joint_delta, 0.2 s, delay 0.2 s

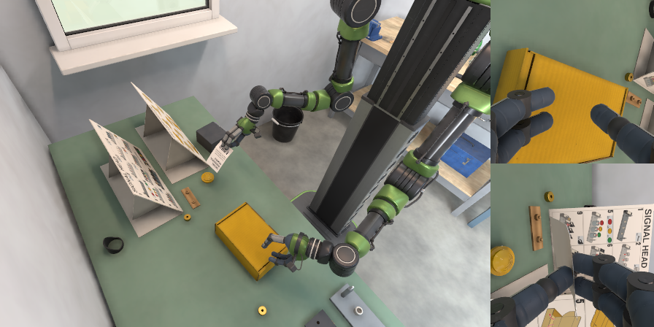R joints 25 -18 119 11 -81 -28, 488 -321 1006, 89 6 -46, 46 3 89, 0, tips 0 -7 144, 12 7 146, -12 6 147. L joints 7 10 75 81 -71 76, 619 102 955, 39 -53 -75, 19 -75 63, 31, tips 0 24 145, 12 -23 147, -12 -23 146. Torso joints 770. Base. Camera 966 297 1829, -45 -47 -76, -78 62 8

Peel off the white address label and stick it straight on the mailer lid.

R219544456395518781500t500507497i500494497m500493497 L500500499500500500501t500501500i500500500m500499500 B500500500
